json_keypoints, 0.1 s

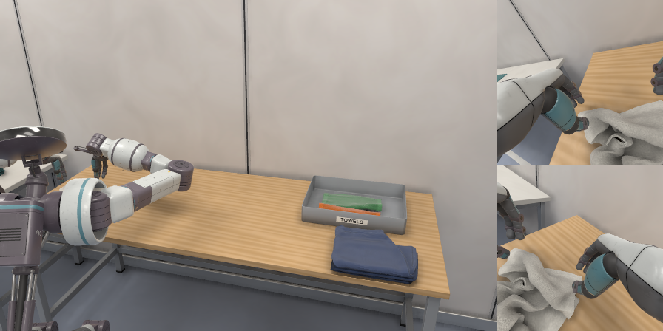R 797 -5 881, -1 19 -98, 100 -2 -2, 29, tips 22 34 153, 30 84 154, 6 85 154. L 805 186 882, 10 -18 -98, -96 -26 -5, 37, tips 22 -29 154, 30 -86 155, 6 -87 155. Base. Camera -1250 -731 1799, 92 -2 -40, -3 -100 -2
{"right": {"points": [798.4, -28.1, 999.2, 771.9, -4.7, 881.9, 821.3, -5.6, 881.0], "thumb": [21.7, 34.5, 152.7], "index": [29.6, 83.6, 154.3], "middle": [5.7, 84.9, 154.1]}, "left": {"points": [792.4, 206.9, 1000.0, 777.0, 178.2, 881.0, 832.2, 193.0, 884.0], "thumb": [21.7, -28.9, 153.6], "index": [30.2, -86.2, 155.2], "middle": [6.2, -86.9, 154.8]}, "base": [0.0, 0.0, 0.000]}

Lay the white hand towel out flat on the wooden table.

{"right": {"points": [798.9, -29.0, 976.7, 770.4, -4.2, 859.8, 823.0, -4.6, 858.7], "thumb": [21.2, 31.2, 153.0], "index": [29.7, 83.3, 154.3], "middle": [6.0, 84.4, 154.1]}, "left": {"points": [792.4, 208.4, 978.2, 777.3, 178.5, 859.5, 832.3, 193.0, 862.6], "thumb": [21.5, -29.2, 153.5], "index": [30.2, -86.8, 155.2], "middle": [6.2, -87.4, 154.8]}, "base": [0.1, 0.1, 0.000]}
